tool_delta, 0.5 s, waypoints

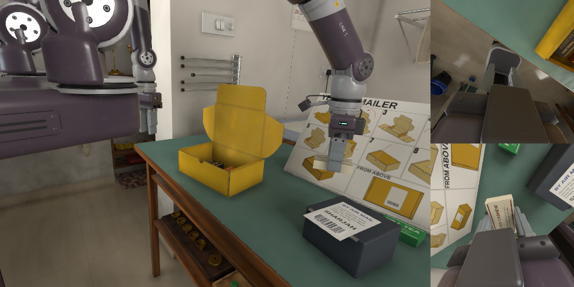R 301 207 544, 1 100 1, -41 2 -91, 49. L -218 197 769, 0 100 1, 83 0 -55, 34. Base. Camera 328, 1 30 95, 100 -4 0

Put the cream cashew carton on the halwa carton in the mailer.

R395547463499499439498 L500500500 B500500500
